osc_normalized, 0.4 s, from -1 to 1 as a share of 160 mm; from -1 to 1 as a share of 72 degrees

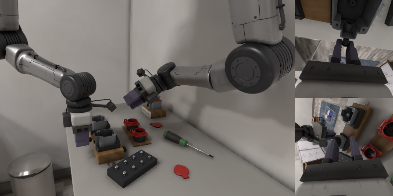R 228 -14 156, -41 71 -57, 78 -6 -63, 30. L 59 72 69, 0 1 -100, -71 -70 -1, 15. Base. Camera -353 -271 372, 91 30 -30, 33 -94 4

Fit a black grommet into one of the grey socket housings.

[0.000, 0.000, 0.000, 0.000, 0.000, 0.000, 0.36, -0.001, 0.003, -0.062, 0.001, 0.002, 0.000, 0.73, 0.000, 0.000, 0.000]
